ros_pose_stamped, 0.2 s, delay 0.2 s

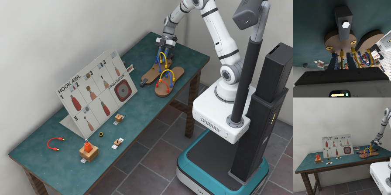R 508 57 50, -27 67 -69, -96 -19 19, 27. Base. Camera -571 1290 1486, 48 -49 -73, -73 -69 -2
pose: {position: {x: 0.5081, y: 0.0569, z: 0.0495}, orientation: {x: -0.685, y: 0.613, z: 0.354, w: 0.174}}
gripper: {position: 0.0272}
base: {forward: 0.0000, left: 0.0000, turn_left: 0.000}

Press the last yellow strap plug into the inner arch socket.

pose: {position: {x: 0.5075, y: 0.0573, z: 0.0474}, orientation: {x: -0.685, y: 0.613, z: 0.353, w: 0.174}}
gripper: {position: 0.0003}
